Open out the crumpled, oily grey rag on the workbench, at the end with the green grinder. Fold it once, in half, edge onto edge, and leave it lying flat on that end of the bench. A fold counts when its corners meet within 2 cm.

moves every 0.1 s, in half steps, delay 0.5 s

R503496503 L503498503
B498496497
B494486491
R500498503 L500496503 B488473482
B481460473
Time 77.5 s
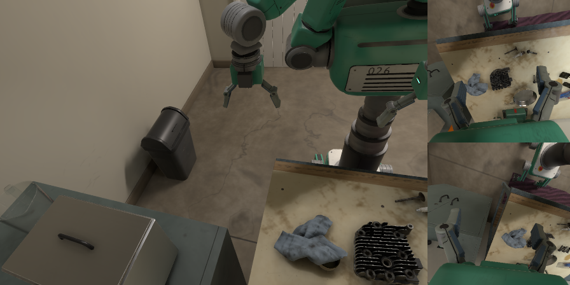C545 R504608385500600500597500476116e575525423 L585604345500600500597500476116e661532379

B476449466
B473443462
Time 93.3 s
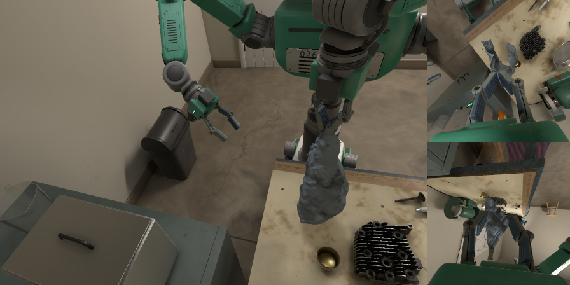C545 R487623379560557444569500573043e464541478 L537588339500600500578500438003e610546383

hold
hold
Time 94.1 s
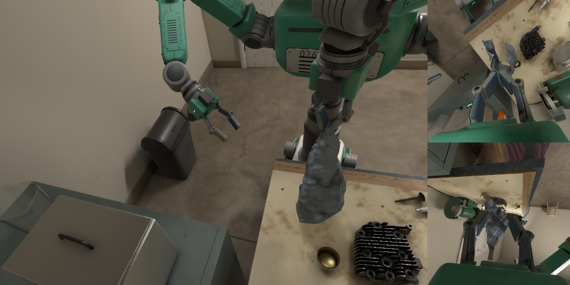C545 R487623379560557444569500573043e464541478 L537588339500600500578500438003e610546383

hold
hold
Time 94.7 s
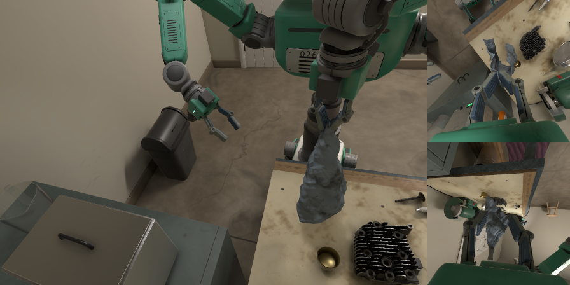C545 R487623379560557444569500573043e464541478 L537588339500600500578500438003e610546383

hold
hold
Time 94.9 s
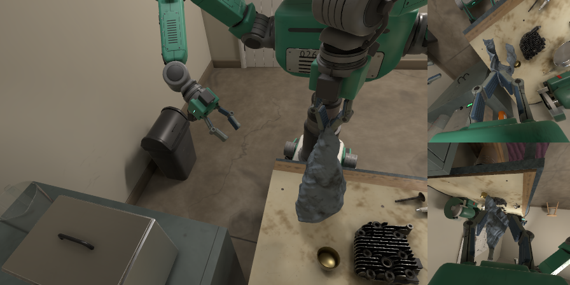C545 R487623379560557444569500573043e464541478 L537588339500600500578500438003e610546383

hold
hold
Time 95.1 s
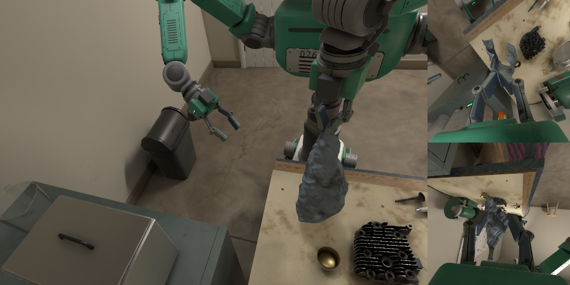C545 R487623379560557444569500573043e464541478 L537588339500600500578500438003e610546383

hold
hold
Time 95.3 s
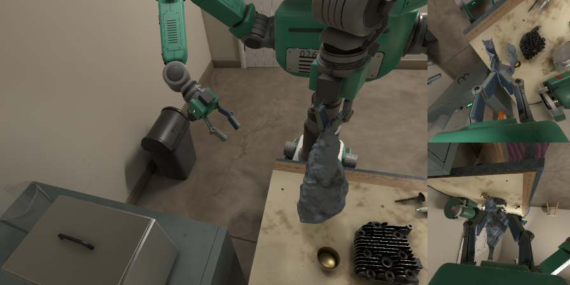C545 R487623379560557444569500573043e464541478 L537588339500600500578500438003e610546383

R513496499499500501500
R524494496496502504500
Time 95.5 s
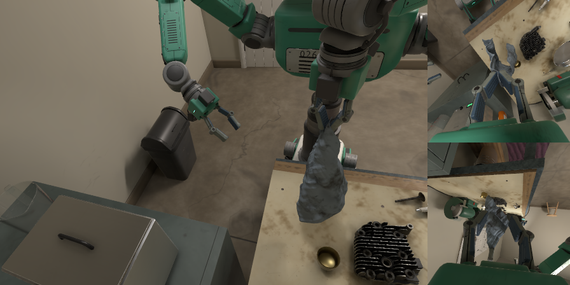C545 R487623379560557444569500573043e464541478 L537588339500600500578500438003e610546383

R541490494493502510500
R560488493490504515497e516488499
R581486486485506519500e513492499
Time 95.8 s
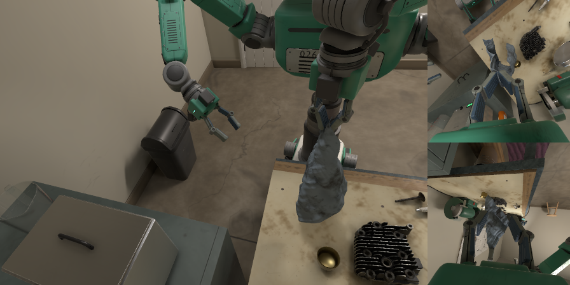C545 R487623379560557444569500573043e464541478 L537588339500600500578500438003e610546383

R597484483481506521500e494506497
R605484480475504521500e465532489
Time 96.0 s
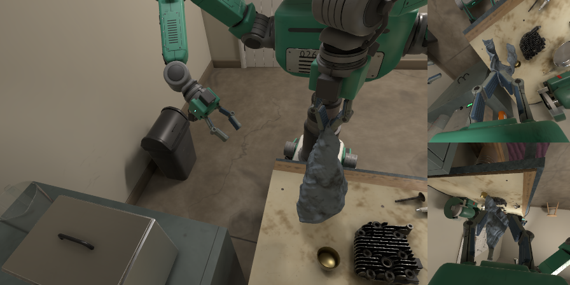C545 R488623379559557444569500573043e464541478 L537588339500600500578500438003e610546383

R607484481473504521500e436566476
R604488484473504521500e423594454
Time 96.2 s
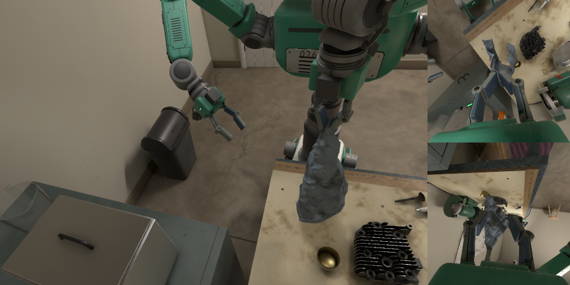C545 R492622378557558441569505572043e465540478 L537588339500600500578500438003e610546383

R597482483471504516500e439596436
R584484484474504514500e466578430
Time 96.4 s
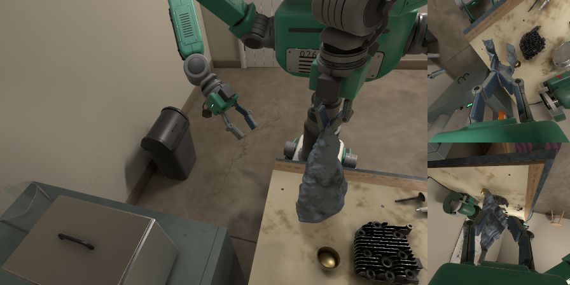C545 R501621376551559437570514570043e467539479 L537588339500600500578500438003e610547383

R571486485477504508500
R553490491483502505500
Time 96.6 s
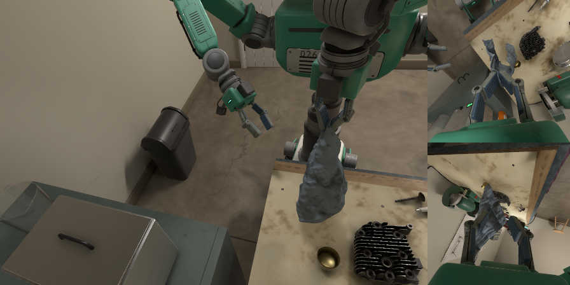C545 R512620374546557432569526567040e464541478 L537588339499600500578500438003e610547383

R534492495489500503500
R517494498
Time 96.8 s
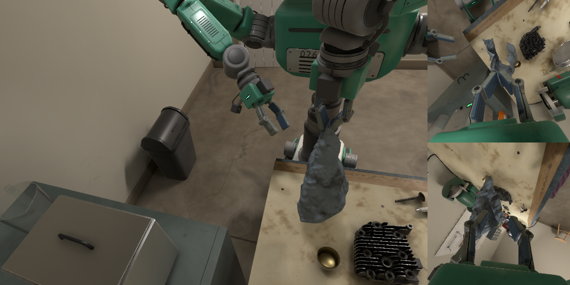C545 R522618372540553426568537563040e457549474 L537588339500600500578500438003e609547383

hold
L503498503
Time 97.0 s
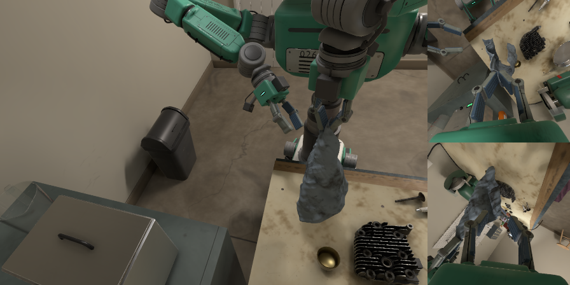C545 R530617370537549421567545559040e453557467 L537588339500600500578500438003e609547383

hold
hold
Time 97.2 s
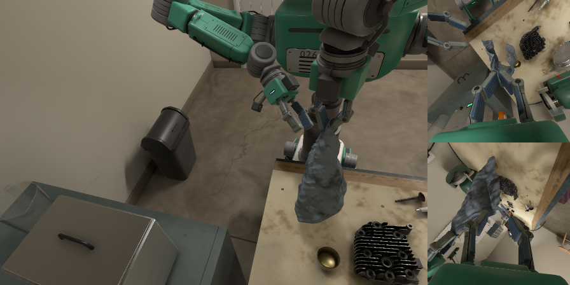C545 R535616369535545418567549556040e454560462 L537588339500600500578500438003e609547383

R503496503499500501500
hold
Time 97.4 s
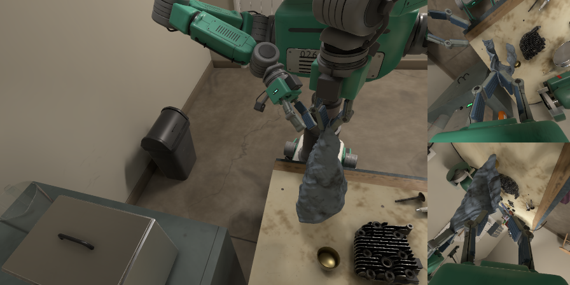C545 R536616368535544417567550555040e454561460 L537588339499600500578500438003e609547383

hold
R503498500
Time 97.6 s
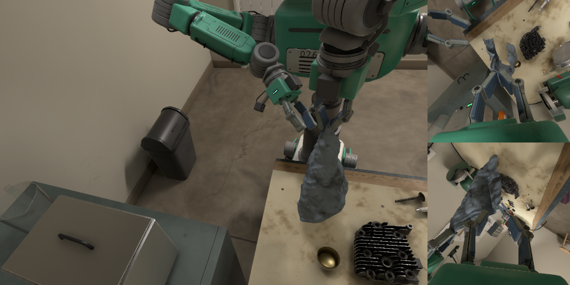C545 R536616368536544418567550555040e454561460 L537588339500600500578500438003e609547383

hold
hold
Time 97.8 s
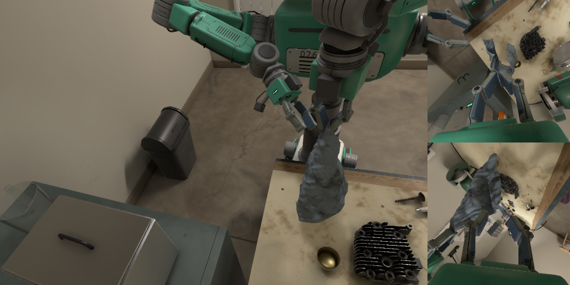C545 R536616368536544418566550555040e454561460 L537588339500600500578500438003e609547383

hold
hold
